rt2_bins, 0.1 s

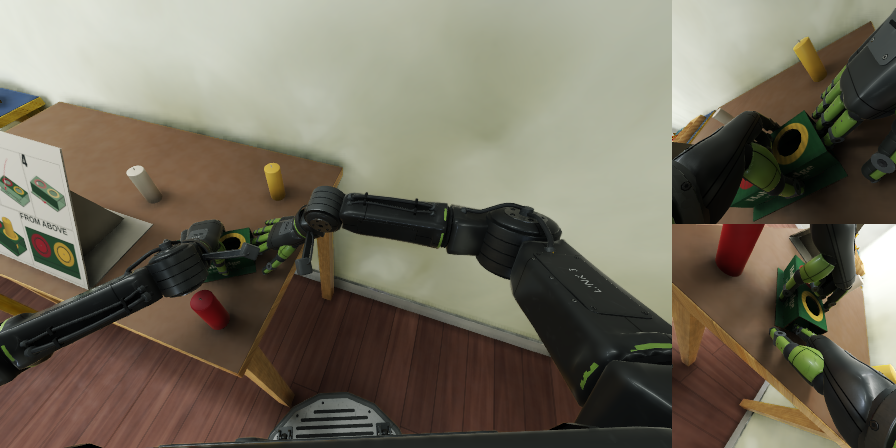R 454 87 -5, 9 -11 -99, 25 96 -8, 48, tips 69 88 87, 34 144 96, 5 157 98, -23 148 94, -49 123 83. L 456 240 28, 20 5 -98, -96 -20 -20, 60, tips 16 1 124, 14 -103 124, 6 -45 63, -10 -43 56, -22 -42 51. Base. Camera 96 -1 574, 62 -2 -79, -3 -100 0

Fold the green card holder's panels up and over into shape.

0 128 128 128 128 128 128 136 128 128 128 128 129 127 128 128 128 128 128 128 128 128 128 128 128 128 128 128 128 136 128 128 128 128 129 128 128 128 128 128 128 128 128 128 128 128 128 128
